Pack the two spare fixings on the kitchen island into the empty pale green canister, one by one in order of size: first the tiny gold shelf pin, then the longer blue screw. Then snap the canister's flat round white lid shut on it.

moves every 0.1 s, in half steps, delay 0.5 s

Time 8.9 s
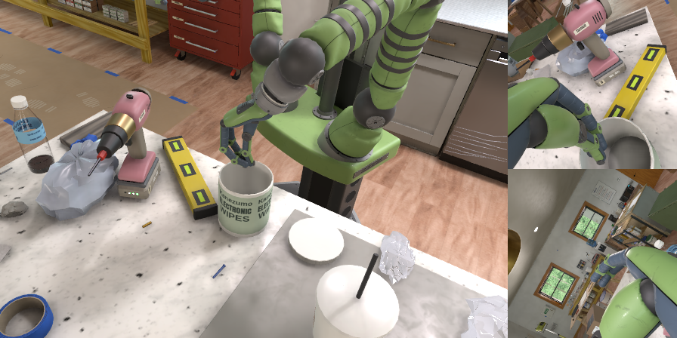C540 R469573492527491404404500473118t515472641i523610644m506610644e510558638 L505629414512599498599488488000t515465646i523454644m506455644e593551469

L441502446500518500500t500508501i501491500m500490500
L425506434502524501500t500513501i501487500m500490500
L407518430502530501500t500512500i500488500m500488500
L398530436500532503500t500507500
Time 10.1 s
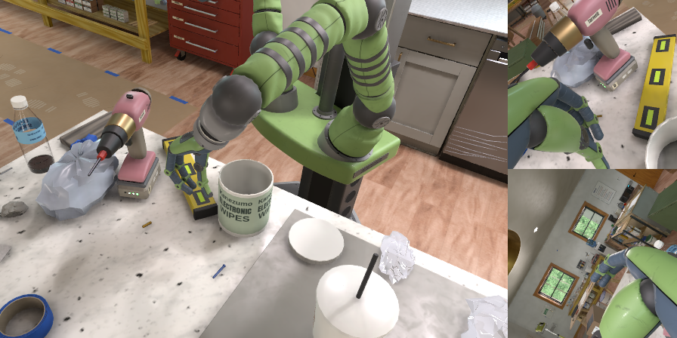C540 R469573492527491404404500473118t515472641i523610644m506610644e511558638 L478638397511599496591489459024t515478647i523439643m506440644e557565457

L432566513499522502500
L447552509500518503500
L468530505
L485514503
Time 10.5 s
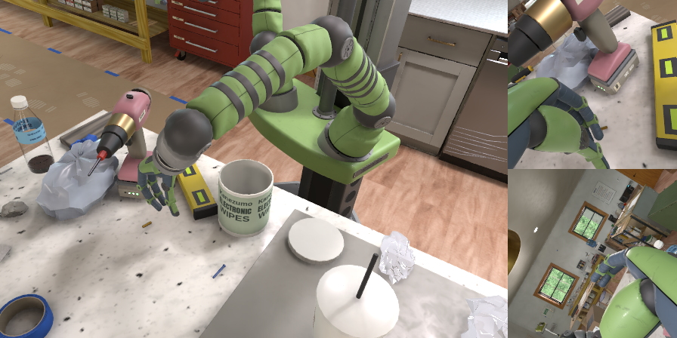C540 R469573492527491404404500473118t515472641i523610644m506610644e511558638 L461652398509599495582490444024t515478647i523439643m506440644e542578450

hold
hold
hold
L502508514
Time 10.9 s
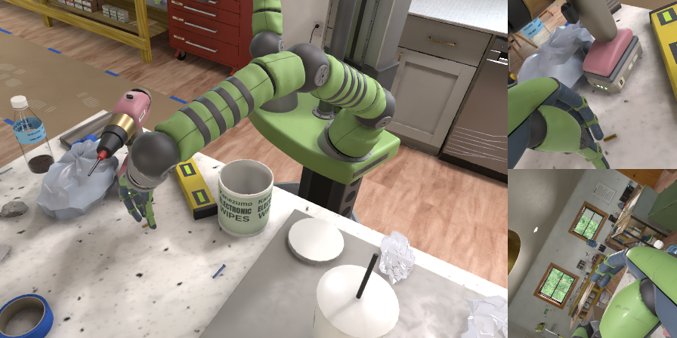C540 R468573492527491404404500473118t515472641i523610644m506610644e511558638 L449664400507600494574490433024t515478647i523439643m506440644e531593446

L502516527
L501528534
L501534534e494488521
L502536524
L502530514
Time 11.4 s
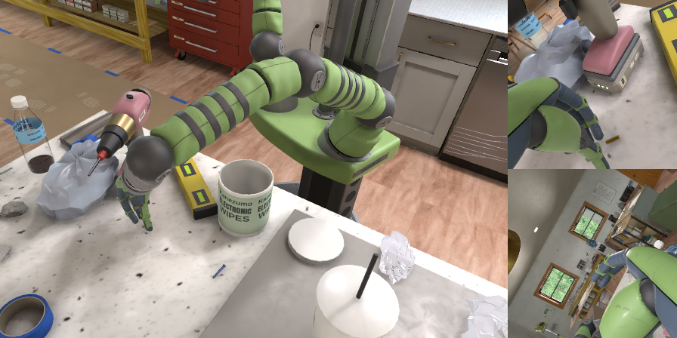C540 R469573492527491404404500473118t515472641i523610644m506610644e511558638 L448665400507600494574491433024t515478647i523439643m506440644e530594446

L502518504
hold
Li500499501
Lm500499501
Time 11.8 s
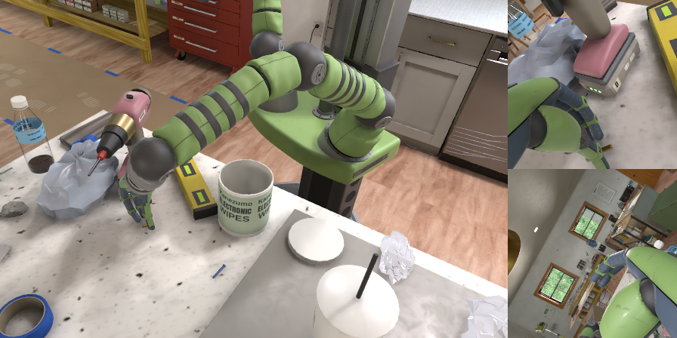C540 R469573492527491404404500473118t515472641i523610644m506610644e511558638 L448670406507600494574491433024t515478647i523439643m506440644e530591449

Li500499502m500498501
Li500498502
Lt500495500i500503501m500504500
Li500504501
Lt500495500i500504500m500505500
Lt500496500i500505500m500505500
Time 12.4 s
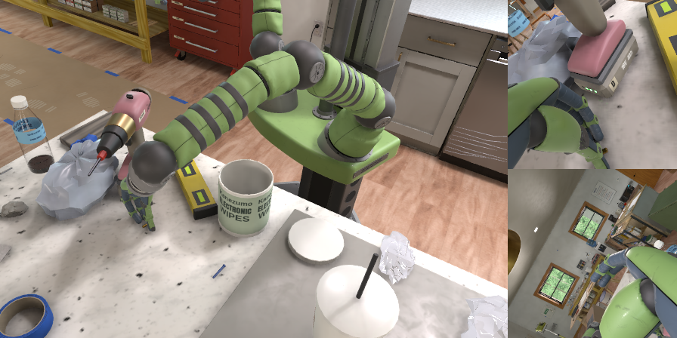C540 R469573492527491404404500473118t515472641i523610644m506610644e511558638 L448672406506600494574491433023t515478647i523441643m506440644e530592449

Lt500496499i500505500m500505500
Lt500496499m500505500
Lt500495499i500504500m500505500
Lt500495499i500504500m500505500
Lt501500500i500504500m500501500
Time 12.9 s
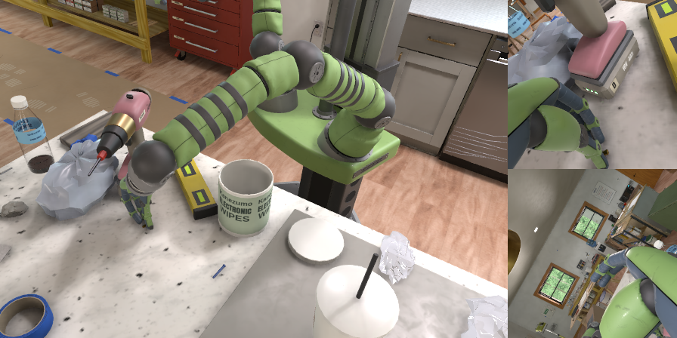C540 R468573492527491404404500473118t515472641i523610644m506610644e511558638 L447672407506600494574491433014t515474647i523445644m506445644e530592449

Lt500497500i500501500m500501499
Lt500493500i499502498m500502498
Lt500489499i499503498m499503498
Li499504498
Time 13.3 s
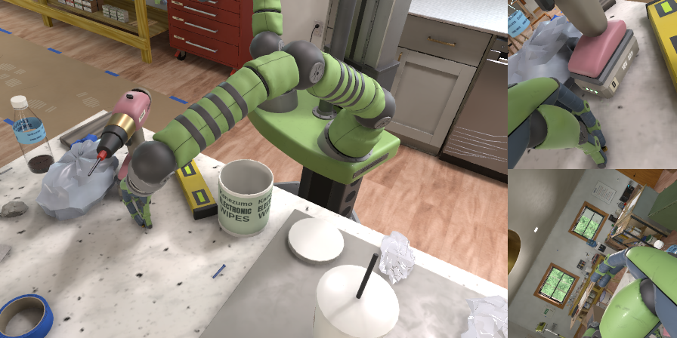C540 R469573492527491404404500473118t515472641i523610644m506610644e511558638 L448672406506600494574491433003t515468646i523450644m506451644e530592449

hold
hold
hold
hold
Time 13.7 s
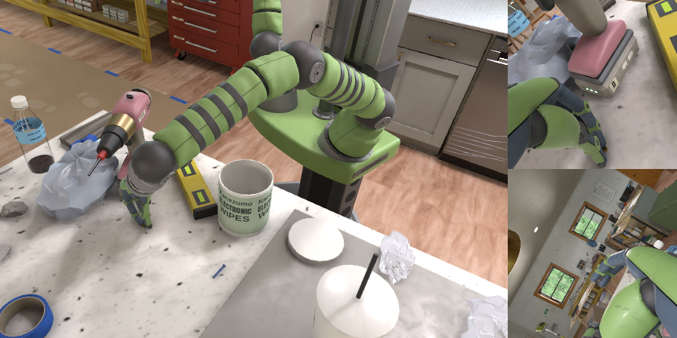C540 R469573492527491404404500473118t515472641i523610644m506610644e511558638 L448672406507600494574491433002t515468646i523451643m507451644e530592449

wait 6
L506502499
L511482499
L521458496498498499500
L542428492498490499500t501494500i499502500
L563408488498482499500t501496500i500503500m500503500
L581396484500476500500t501495500i500504499m500503500
L590392482500474500500t501494499i499505498m500503499
L593392484501472498500t501492499i499505498m500504498e576420529
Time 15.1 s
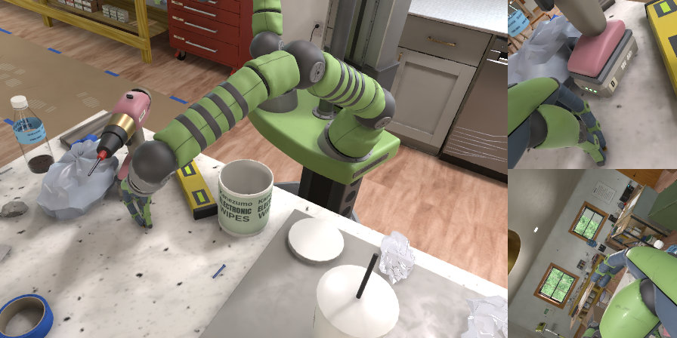C540 R468573492527491404404500473118t515472641i523610644m506610644e511558638 L449670406507600494574490433000t514463645i523452642m506452643e531590450

L587404486500474497500e569432528
L559436493t501491499i499505498m500504499e544458522
L530468498t501495500i499504499m500503500
Lt500498500i499502500m500502500
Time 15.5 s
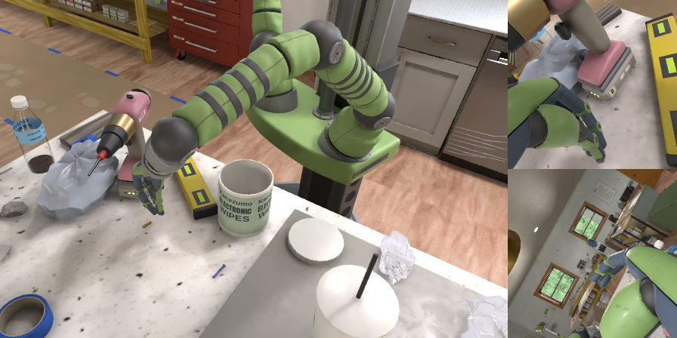C540 R469573492527491404404500473118t515472641i523610644m506610644e511558638 L460654403508600494581490442000t515463646i523453643m506453643e542577452

hold
hold
L493508502502484501500i500502499
L484520501503468502500t500502501i500497500m501496500
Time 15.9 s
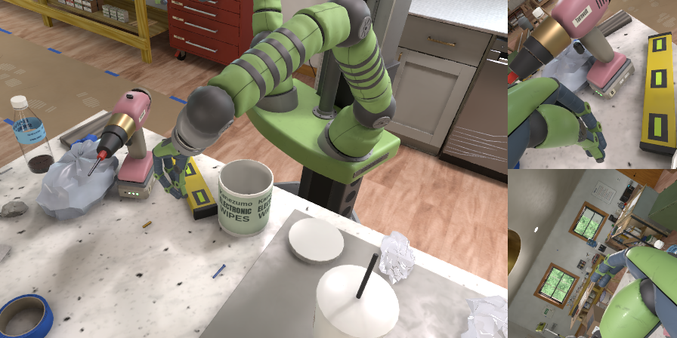C540 R469573492527491404404500473118t515472641i523610644m506610644e511558638 L471642402509599495587489452000t515462645i523453643m506454644e551569456

L474528500506456502500t500513501i501488500m500490500
L473532499508454503500t500520501i502485500m500484500
L472532501508452503500t500518500i500485500m500484500
L473532499506452505500m500488500
L474532500505452504500m500494500
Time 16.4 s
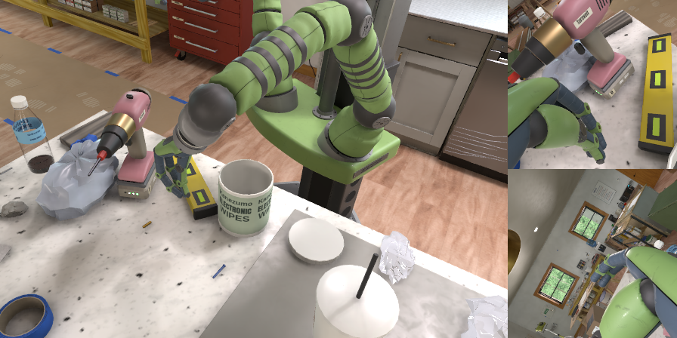C540 R469573492527491404404500473118t515472641i523610644m506610644e511558638 L471642402510599495588489453000t515464646i523453644m506455644e551569457

L474532500505452504500
L473532502508452503500e475504526
L474532500508452503500
L474532500508452503500
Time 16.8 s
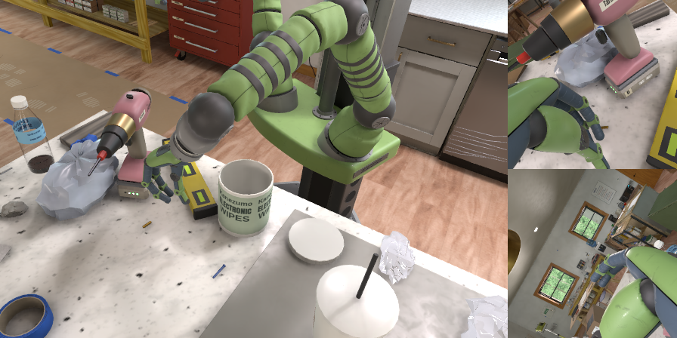C540 R469573492527491404404500473118t515472641i523610644m506610644e511558638 L466647402509600502597492477028t515481647i524438643m506439644e549569458

L474532500505452504500
L474532500505452504500
L473532502506452502500
L476532499506452502500
